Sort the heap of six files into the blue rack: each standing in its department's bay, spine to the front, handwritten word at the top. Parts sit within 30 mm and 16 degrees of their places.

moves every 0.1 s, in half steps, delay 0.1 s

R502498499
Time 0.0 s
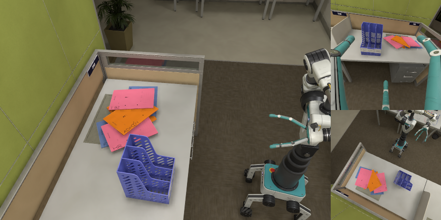C548 R616746425410534526538534586175t500404700i583548700m417548700e670685487

R499498504495498494500t500506500i495497500m505497500
R495498511487496486500t500512500i490494500m510494500
R485498523475492472500t500512500i490494500m510494500
R475498534463490456500t500511500i491495500m509495500
R467496542452486444500t500511500i490495500m510495500
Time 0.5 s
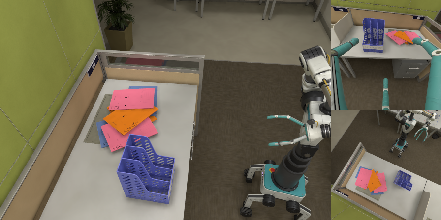C548 R615747427413544520539538584155t500416700i573542700m427542700e666685493

R461496549442484433500t500511500i490495500m510495500
R458494552435484429500t500511500i491495500m509495500
R457492554431486428500t500511500i491494500m509494500
R455490554429490429500t500511500i491494500m509494500
R456488552427492429500t500511500i490494500m510494500
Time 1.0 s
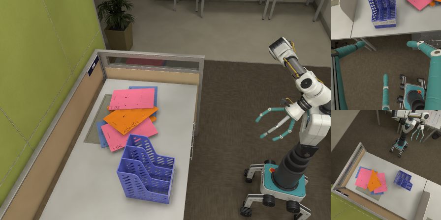C548 R609749434441580486551549571120t500434700i558533700m442533700e644695528

R454484549426494431500t500511500i490495500m510495500
R452484549425498430500t500511500i490494500m510494500
R450482550424502432500t500511500i490494500m510494500
R448480551423504434500t500512500i490494500m510494500
R444478555423508434500t500512500i490494500m510494500
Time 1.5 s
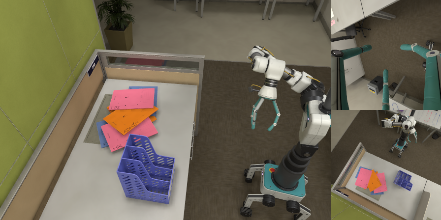C548 R603746441479582447571550549088t500450700i544525700m456525700e629726558

R441480560423510436500t500512500i489494500m511494500
R438482563423514436500t500512500i489494500m511494500
R432484568423518436500t500512500i489494500m511494500
R427486570422522438500t500506500i495497500m505497500
R424492576422524438500t500504500i495497500m505497500
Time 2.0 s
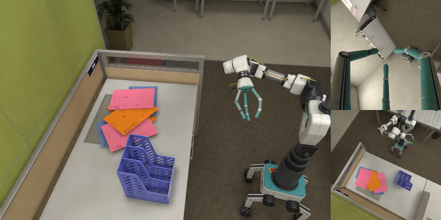C548 R592740452504542409595528517047t500472700i526515700m474515700e628761574

R420498581422528438500t500504499i495497499m505497499
R415504586424532438500t500509498i490494497m510494497
R411514591426536439500t500499500i499500500m501500500
R409522596428538439500t500497501
R406534602431542438500t500495501
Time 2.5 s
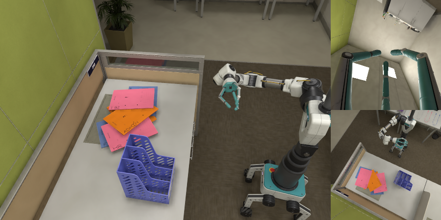C548 R576736466493496400599492493029t500479698i518511698m482511698e637794580

R405542606431544438500
R406552608434548439500i501500500
R410562609438548440500
R416570611443550444500
R420578610447550445500
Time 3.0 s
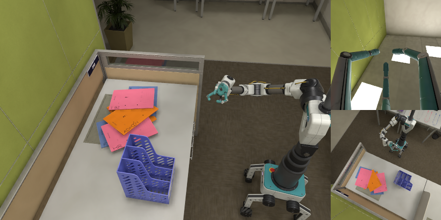C548 R553744491452462421579442479039t500474700i523513700m478513700e654818581

R426586610451550446500
R431590607455550447500
R438596605459550446500
R445600603463550448500
R451606602465550448500
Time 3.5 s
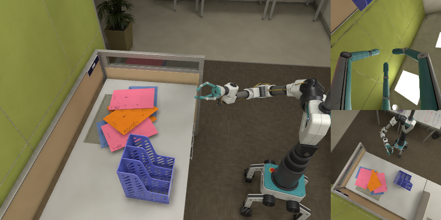C548 R537760513420465452548415481039t500474700i523513700m478513700e666826584

R456610602469550449500
R460614601471550450500
R467616599473550450500e497480516
R474620597475550449500e491484508
R480622596477550450500e485488500
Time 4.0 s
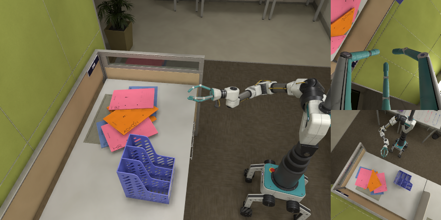C548 R526786539401493491508401494039t500474699i523513700m478513700e669822590

R487624594478550448500e479494492
R492626591480550448500e473498486
R498626591482550447500e468498480
R505626589484550447500e464500475
R509620582487548450500e460500472
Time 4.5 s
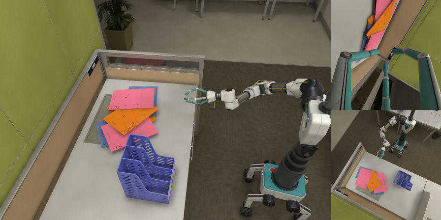C548 R523813560406528522474404511039t500474699i523513700m478513700e666821589

R512610574489544453500e460500472
R511590562490536462500e464498473
R509568546492528471500e471498477
R508544529495520480500
R504524516
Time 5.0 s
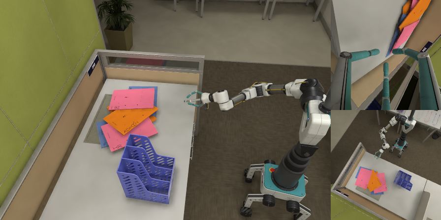C548 R526835575426553541455415527039t500474699i523513700m478513700e659821584

hold
R502500501
hold
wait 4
R501494496
hold
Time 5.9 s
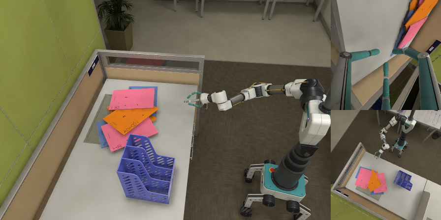C548 R527837577429556543453417529039t500474699i523513700m478513700e657821582

hold
hold
B501500500
B507501499
B518503499
B530505498
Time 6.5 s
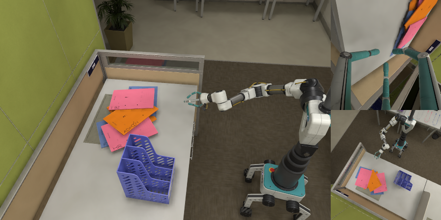C548 R527837576429556543453417529039t500474699i523513700m478513700e656821582

B541506497
B551508496
B558509495
R501498498 B562509495
B563509495
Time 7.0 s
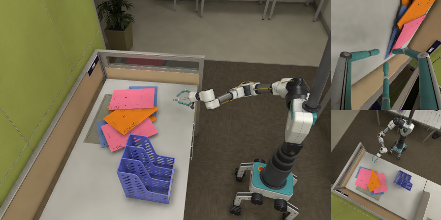C548 R504837582430556544453417530039t500474699i523513700m478513700e634821586

B561509496
B556509496
B549507496
B539506497
B527504498
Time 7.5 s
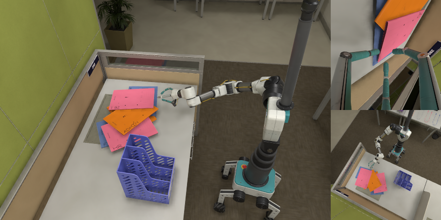C548 R474837591431556545453417531039t500474699i523513700m478513700e605821592

B515502499
hold
hold
hold
hold
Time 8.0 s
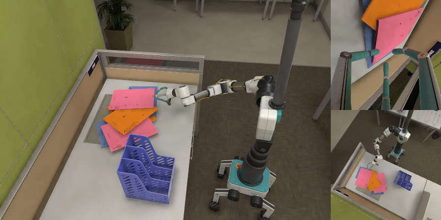C548 R467837593431556546454417531039t500474699i523513700m478513700e598821594

hold
hold
hold
hold
R498514514
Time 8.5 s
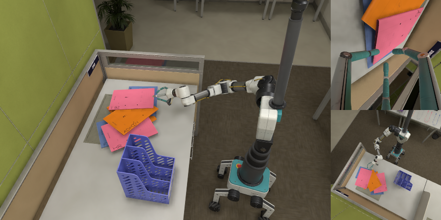C548 R467837593431556546454417531039t500474699i523513700m478513700e598821594

R495532532
R488556542
R481568542
R473568536
R469558528
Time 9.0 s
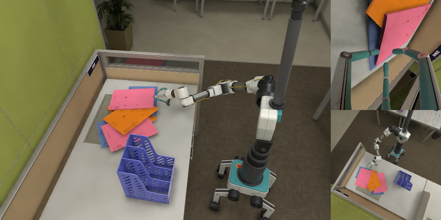C548 R466844599431556546454417531039t500474699i523513700m478513700e600822594

R466540525e481496488
R464524525
R462508524
R462502522500500500500
R474500517
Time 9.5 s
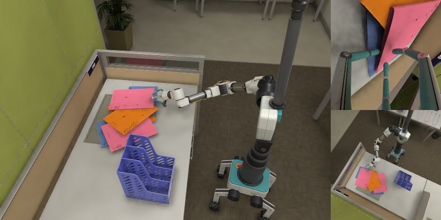C548 R458853605431556546454417531039t500474699i523513700m478513700e597822592

hold
hold
Rt500503500i497498500m502498500
Rt500505500i495497500m504497500
Rt500505500m504497500
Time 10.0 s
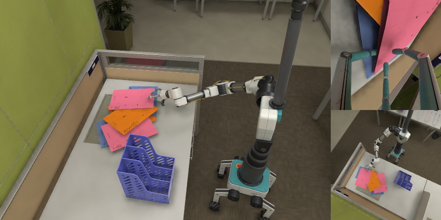C548 R455853607431556546453417531037t500476699i521512700m479513700e594821591

Rt500505500i495497500m505497500
Rt500505500i495497500m505497500
Rt500505500m505497500
Rt500505500i495497500m505497500
Rt500505500i495497500m505497500
